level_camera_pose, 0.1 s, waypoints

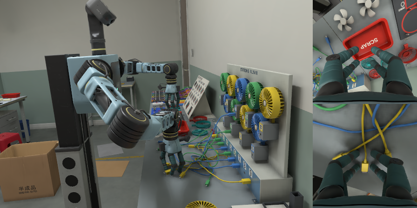R 35 474 899, 0 100 0, 49 0 -87, 23, tips 18 -19 131, 19 20 131, -19 20 131, -19 -20 131. L 77 324 1382, 0 100 0, 49 0 87, 26, tips 18 21 131, 19 -21 131, -19 -21 131, -19 21 131. Base. Camera 1288, -1 22 98, 100 7 0
R509618475500600500549500413023t500500500i500500500m500500500r500500500 L519581596500600500549500587026t500500500i500500500m500500500r500500500 B500500500

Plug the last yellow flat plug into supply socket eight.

R509619475500600500549500413000t500532482i500453468m500452466r500548466 L519581596500600500548500588026i500499500 B500501500
